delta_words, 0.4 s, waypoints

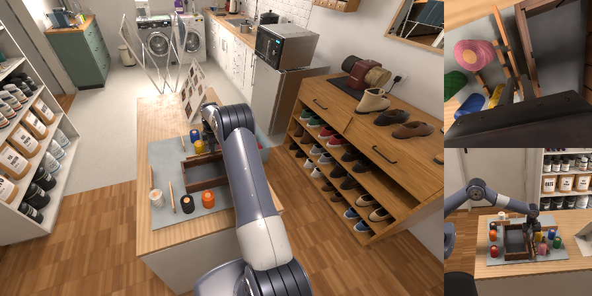R -51 671 673, 0 100 -1, 30 -1 -96, 19. Base. Camera 749, 0 70 71, 100 0 0

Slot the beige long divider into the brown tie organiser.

R down 39 near 1 tipaway 0 B500500500
